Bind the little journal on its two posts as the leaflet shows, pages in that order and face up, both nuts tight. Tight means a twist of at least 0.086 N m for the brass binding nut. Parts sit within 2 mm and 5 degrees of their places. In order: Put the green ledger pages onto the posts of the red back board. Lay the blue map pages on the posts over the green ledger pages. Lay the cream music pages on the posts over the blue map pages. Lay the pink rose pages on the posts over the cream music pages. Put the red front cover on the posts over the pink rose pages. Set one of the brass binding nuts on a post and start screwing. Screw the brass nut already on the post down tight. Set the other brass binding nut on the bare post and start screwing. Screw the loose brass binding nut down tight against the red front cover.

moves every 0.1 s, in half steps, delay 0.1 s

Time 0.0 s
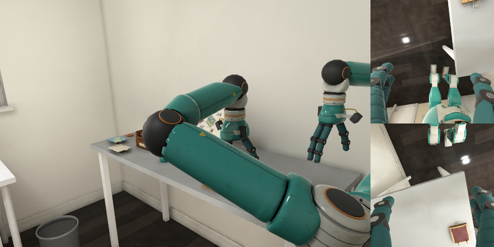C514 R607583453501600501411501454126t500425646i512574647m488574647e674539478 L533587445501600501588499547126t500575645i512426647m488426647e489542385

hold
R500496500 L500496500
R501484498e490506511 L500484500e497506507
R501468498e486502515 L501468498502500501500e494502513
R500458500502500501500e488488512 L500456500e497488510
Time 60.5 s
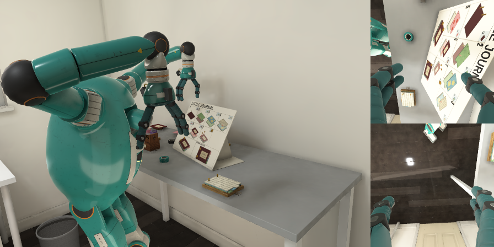C514 R482558434500600500575500567126t500425646i512574647m488574647e417515401 L503558611497600498575503566098t500558645i512443647m488443647e456515666

hold
hold
hold
hold
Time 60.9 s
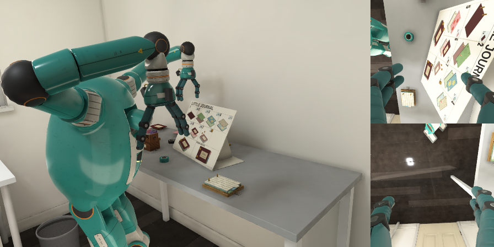C514 R482558434500600500574500567126t500425646i512574647m488574647e417515400 L503558611498600498575503566098t500558645i512443647m488443647e455515666

hold
L490506519
L481514545
L470522568
L462526583
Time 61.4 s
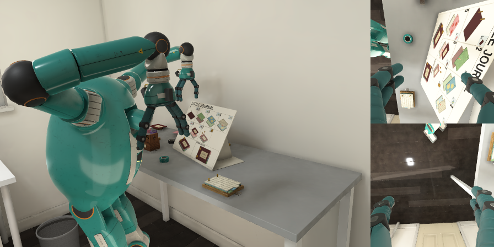C514 R482558434500600500574500567126t500425646i512574647m488574647e417515401 L501559615498600498575503566098t500558645i512443647m488443647e450516668

L456532598
L453536611
L452536615
L450538617e402496492
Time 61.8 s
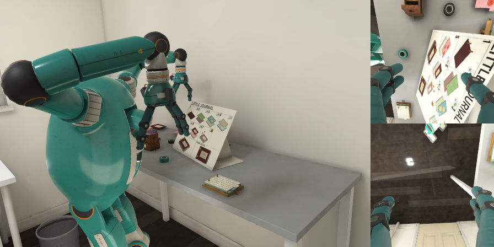C514 R482558434500600500574500567126t500425646i512574647m488574647e417515401 L492566636498600498575503566098t500558645i512443647m488443647e427514671

L456540618
L466544619
L486554619
L508560614
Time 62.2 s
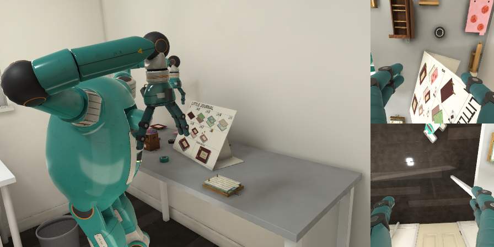C514 R482558434500600500574500567126t500425646i512574647m488574647e417515401 L483575662498600497575503566098t500558645i512443647m488443647e410513669

L520568610e538512511
L521572608500500500500e550518514
L523574606e560518513
L523576602
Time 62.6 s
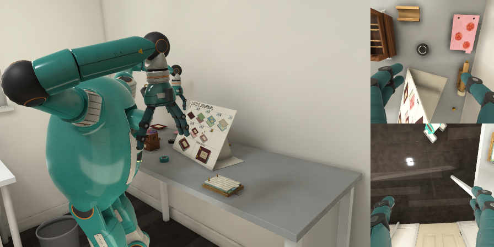C514 R482558434500600500574500567126t500425646i512574647m488574647e417515401 L486589687497600497575504566098t500558645i512443647m488443647e417515670

L521584592
L520594580502500500500
L515590559
L513578537
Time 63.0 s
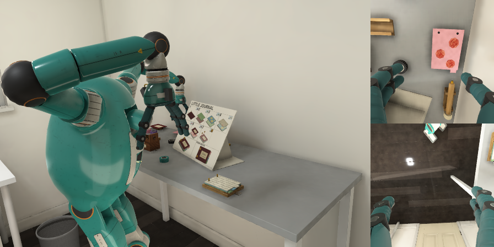C514 R482558434500600500574500567126t500425646i512574647m488574647e417515401 L489607707497600497575504566098t500558645i512443647m488443647e433520673

L509560521
L505542511
L503522506
hold
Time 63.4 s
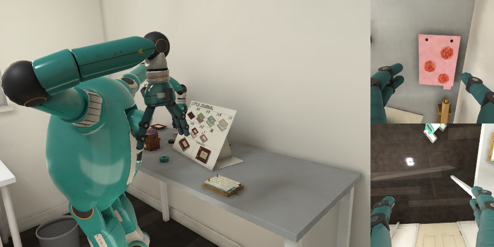C514 R482558434500600500574500567126t500425646i512574647m488574647e417515401 L491621713497600497575504566098t500558645i512443647m488443647e443526673

hold
hold
hold
L500510504
L499522510
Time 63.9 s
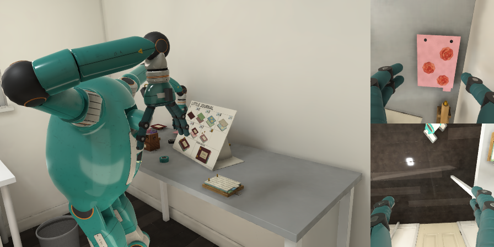C514 R482558434500600500574500567126t500425646i512574647m488574647e417515401 L491622713498600498575503566098t500558645i512443647m488443647e443526673

L497532512
L499534512
L499532508
L499528504
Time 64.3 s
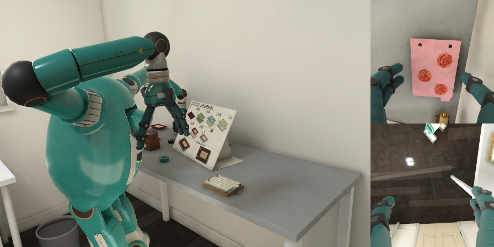C514 R482558434500600500574500567126t500425646i512574647m488574647e417515401 L491628716498600497575504566098t500558645i512443647m488443647e447530673

L500520500
L500514500
hold
hold
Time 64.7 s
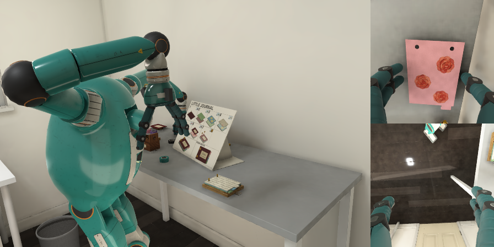C514 R482558434500600500574500567126t500425646i512574647m488574647e417515401 L491632716497600498575503566098t500558645i512443647m488443647e449533672

hold
Lt500489500i500509500m500508500
Lt500486500i500512500m500512500
Li500512500m500512500
Lt500502500i500499500m500499500
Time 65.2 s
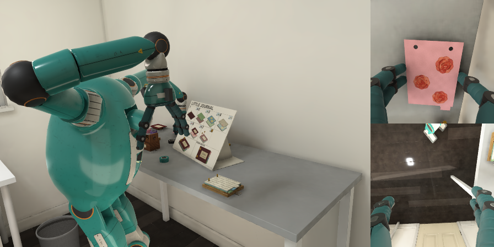C514 R482558434500600500574500567126t500425646i512574647m488574647e417515401 L491632716498600498575503566083t500550645i512450646m488450647e449533672

Lt500501500i500499500m500499500
hold
Lt500497500i500503500m500503500
Lt500496500i500504500
hold
Lm500503500
hold
L500492500
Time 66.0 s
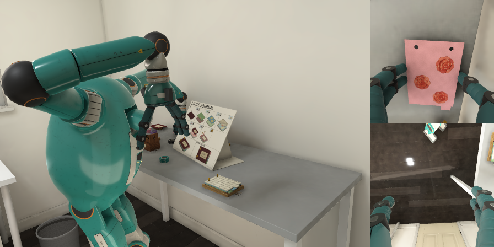C514 R482558434500600500574500567126t500425646i512574647m488574647e417515401 L491632716498600498575503566083t500551645i512450646m488450646e449533672

L500478500
L500458498
L497438492
L487424475
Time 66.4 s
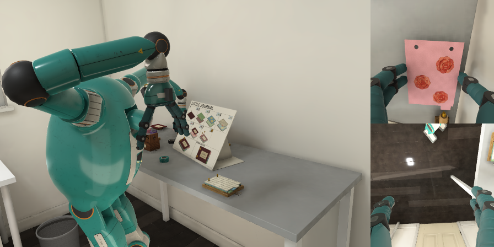C514 R482558434500600500574500567126t500425646i512574647m488574647e417515401 L491626716498600498575503566083t500551645i512450646m488450646e447530673

L471418447
L458422425
L451432409e390458491
L445440400e393468485
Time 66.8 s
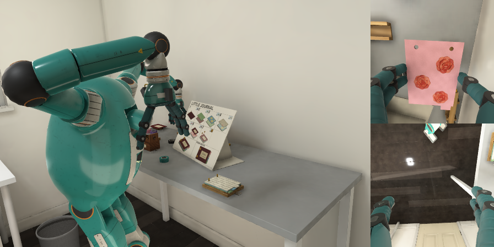C514 R482558434500600500574500567126t500425646i512574647m488574647e417515401 L484609704498600498575503566083t500551645i512450646m488450646e430519672

L443444398e401474480
L443446398e412474473
L449444397e420478470
L464456390e443484475
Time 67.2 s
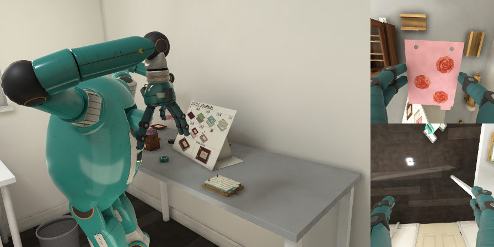C514 R482558434500600500574500567126t500425646i512574647m488574647e417515401 L472597682498600499575502566083t500551645i512450646m488450646e408512668

L492470382e478492489
L519488379e517498506
L542502380e555506519
L554510381e582512528
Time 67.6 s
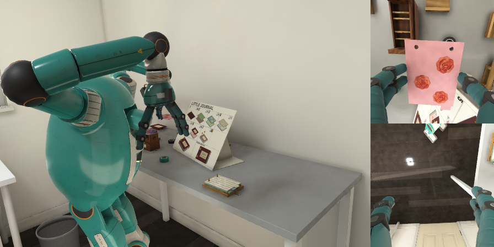C514 R482558434500600500574500567126t500425646i512574647m488574647e417515401 L472591657498600499575502566083t500551645i512450646m488450646e401510665

L556510382e598518528
L554508385e610524523
L554510383
L554510385
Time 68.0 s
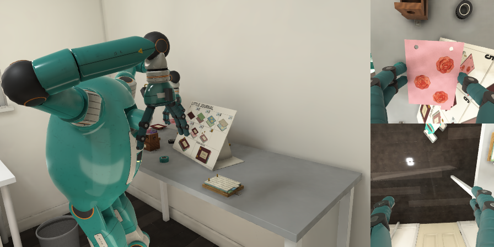C514 R482558434500600500574500567126t500425646i512574647m488574647e417515401 L484593632497600498575503566083t500551645i512450646m488450646e422514671

L554510385
L554510385
L554510385500498500500
L554510385e636534443
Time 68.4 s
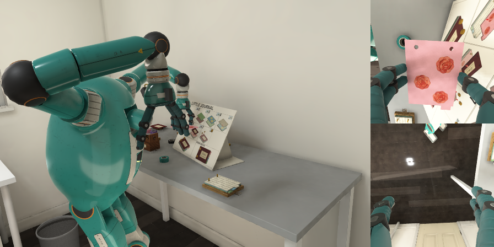C514 R482558434500600500574500567126t500425646i512574647m488574647e417515401 L496595607497600498575504566083t500551645i512450646m488450646e452522669

L554512385e626528430
L550518385e613530422
L546526384e604534411
L546526384
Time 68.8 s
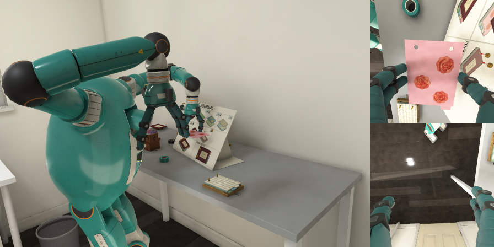C514 R482558434500600500574500567126t500425646i512574647m488574647e418515401 L507599581496600498574504567083t500551645i512450646m488450646e480529654

L544532386
L542534386
L542534386
L544534386
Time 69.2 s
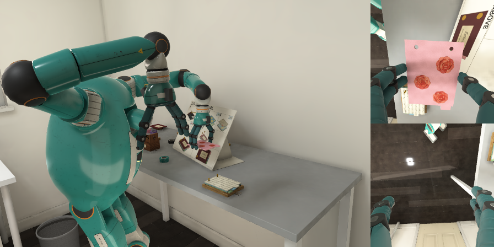C514 R482558434500600500574500567126t500425646i512574647m488574647e417515401 L517605556496600498574504567083t500551645i512450646m488450646e498537632

L544534384
L542534386
L543534388
L540532398
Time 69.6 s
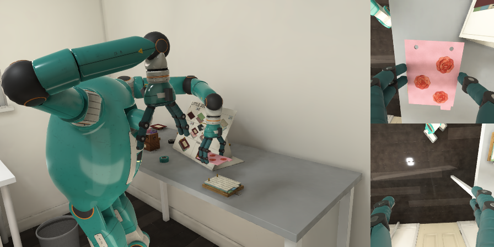C514 R482558434500600500574500567126t500425646i512574647m488574647e417515401 L526613531496600498574504567083t500551645i512450646m488450646e506544606

L534530417
L525528439
L519522459
L511514478
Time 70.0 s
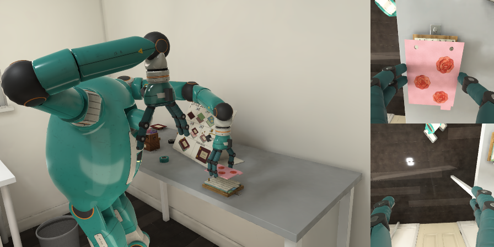C514 R482558434500600500574500567126t500425646i512574647m488574647e417515401 L532619514495600498574505567083t500551645i512450646m488450646e506549585

L505506491
L502502498500498498500
hold
L500500500500500498500
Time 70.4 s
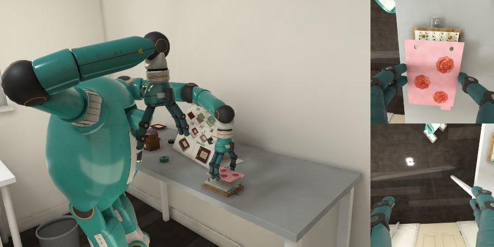C514 R482558434500600500574500567126t500425646i512574647m488574647e417515401 L533620512496600498574504568083t500551645i512450646m488450646e506550581

hold
hold
L497510506
L494520513
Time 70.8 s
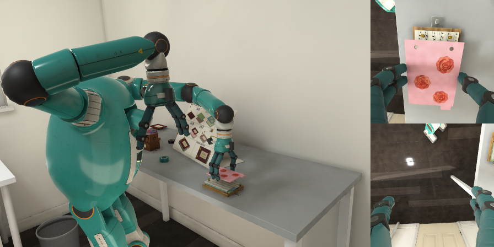C514 R482558434500600500574500567126t500425646i512574647m488574647e417515401 L533621513497600498574503567083t500551645i512450646m488450646e506550581

L492524515
L492522515
L493518511
L495512507
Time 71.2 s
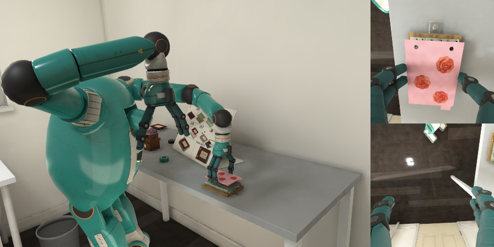C514 R482558434500600500574500567126t500425646i512574647m488574647e417515401 L532626516497600498574503567083t500551645i512450646m488450646e506552585

L498508502
L500508502
L500506500
L500506500
